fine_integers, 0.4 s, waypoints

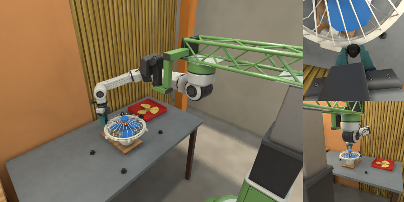R 848 291 172, 0 1 -100, -51 86 0, 33. Base. Camera -92 765 873, 62 -62 -48, -71 -71 -1
84766,29086,17193,-8237,30292,90,3335,0,0,0

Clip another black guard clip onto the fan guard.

84075,32214,22099,-9278,29991,-21,3335,9,-4,-2
